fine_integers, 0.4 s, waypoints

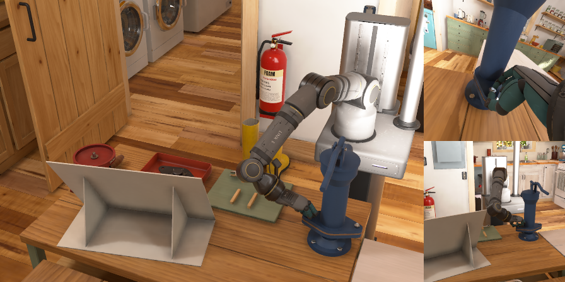R 506 -31 76, -39 32 -86, 38 91 17, 3, tips 15 27 89, 15 49 91, 6 36 57. Base. Camera 1646 207 1035, -77 -36 -53, -41 91 -2
50604,-3113,7586,-4567,-26129,-3596,288,1477,2724,8944,1529,4910,9088,561,3633,5740,0,0,0

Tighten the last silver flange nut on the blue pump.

50575,-3269,7470,-15735,-23568,-3674,0,1561,3368,8671,1629,4410,8888,562,3633,5378,1,1,-1
